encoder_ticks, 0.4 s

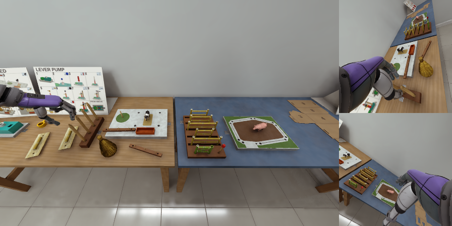R joints -4 83 91 121 102 -115 27, 274 -400 471, 0 0 -100, 100 0 0, 96, tips 15 -12 123, 21 106 124, 4 106 125, -13 107 122. L joints 121 81 -107 80 125 -61 -62, 473 444 196, 0 0 -100, -65 76 0, 36, tips 15 -21 124, 24 -72 125, 6 -72 125, -10 -40 66. Torso joints 460. Base. Head 0 45. Camera 155 0 550, 71 0 -70, 0 -100 0
2006,2989,3080,3426,3209,742,2351,96,15,-12,123,21,106,124,4,106,125,-13,107,122,3422,2970,835,2956,3476,1355,1342,36,15,-21,124,24,-72,125,6,-72,125,-10,-40,66,460,0,0,2048,2049,2556

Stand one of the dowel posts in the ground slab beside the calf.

2006,2990,3080,3426,3209,742,2351,96,15,-12,123,21,106,124,4,106,125,-13,107,122,3413,2966,837,2944,3485,1353,1324,36,15,-22,124,24,-71,125,6,-71,125,-10,-40,65,460,0,0,2048,2049,2556
